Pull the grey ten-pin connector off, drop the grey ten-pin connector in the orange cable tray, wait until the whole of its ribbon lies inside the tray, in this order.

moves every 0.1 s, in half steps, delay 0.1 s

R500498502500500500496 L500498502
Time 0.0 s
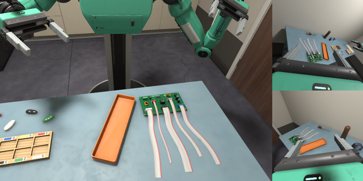C545 R442569357577532445446487417110e331599427 L579568400458530414412462529110e605638480

R514504500500502500500
R539512497502508500494
R564522493506512501500
R580528491506516501493
R590532493506518501500
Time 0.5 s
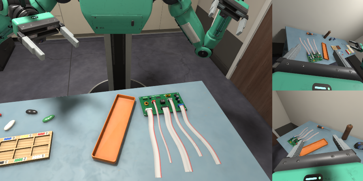C545 R452573355573534441441489420093e338605419 L579568400458530414412462529110e605638480

R592532495508520501494
R593534497508520501500
R591536499508518503493
R591540501508518503500
R589542503508520501492
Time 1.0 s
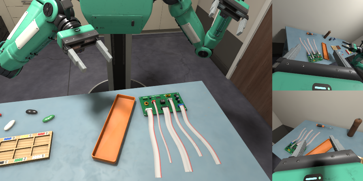C545 R477583353562540432428493431080e368618398 L579568400458530414412462529110e605638480

R582538506506518501500
R570532508506516501500e581506473
R561530509506514501493e528440443
R559530508504514501500e500370415
R558534506506516501500e512350413
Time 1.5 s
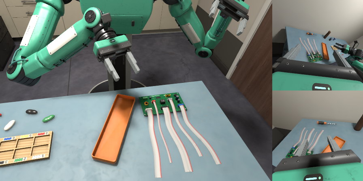C545 R498593355550544425418496443065e391619387 L580568400458530414412461529110e605638480

R559538510508516501493e544372430
R568544516508516501500e578406448
R574548521508518501492e602438466
R575552527508520501500e614468482
R572556533510520501492e616476492
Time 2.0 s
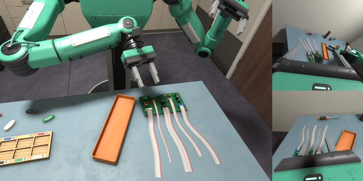C545 R517605358537549421410498457050e406590370 L580568400458530414413461529110e605638480

R570558536510518501500e613466498
R567558540508518501493e617458504
R561556543508518501500e612452510
R552554544508516501497e605456517
R537542536506514501500e580466518
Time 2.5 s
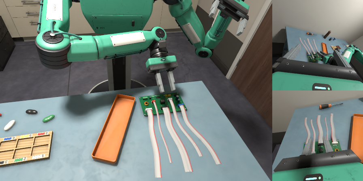C545 R535621368522555420404500473032e437580370 L580568400458530414412461529110e605638480

R524530528504510501500e556480516
R510514514e525490508
R501502506e510498503
R498498502
hold
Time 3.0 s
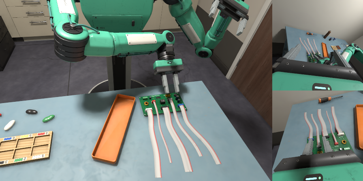C545 R540627372517557420402500479032e450575373 L579568400458530414412461529110e605638480

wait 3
R495496503
hold
hold
R498500502500500500495
R500510502e506490501
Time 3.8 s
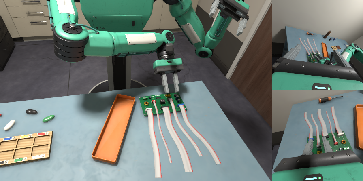C545 R540626373517557420402500479032e450575373 L580568400458530414413461529110e605638480

R500522502e512478502
R500526500500498500497e512490504
R500528502e506506503
R498524502
R500518502
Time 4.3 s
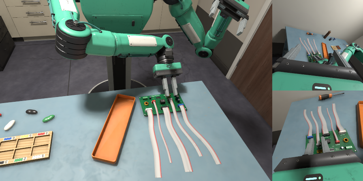C545 R540632373518557420402500478024e452573373 L580568400458530414413461529110e605638480

R498512502
R498506502
R498502502
hold
R498498502500500500476
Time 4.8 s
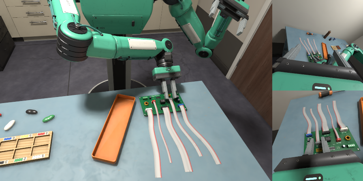C545 R540636373518558420402500478024e452575374 L580568400458530414413461529110e606638480

hold
hold
hold
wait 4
R498494500
R498488500
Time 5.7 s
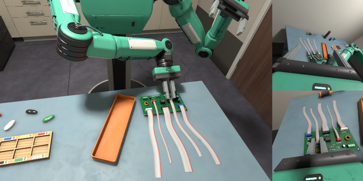C545 R540636373518558420402500478016e452575374 L580568400458530414413461529110e606638480

R498482502
R498478502
R498474502
R498478502
R500486502
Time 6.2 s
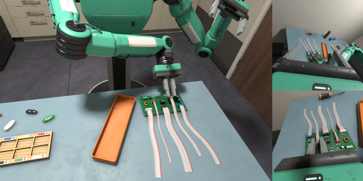C545 R540632373518558420402500478016e452573373 L580568400458530414413461529110e606638480

R498494502
hold
R498498502
hold
R500492502
R498484500
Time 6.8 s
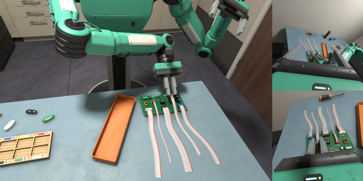C545 R540630373518558420402500478016e452572373 L580568400458530414413461529110e606638480

R501472496
R502460488
R505448480
R506438475
R508424469498500498500
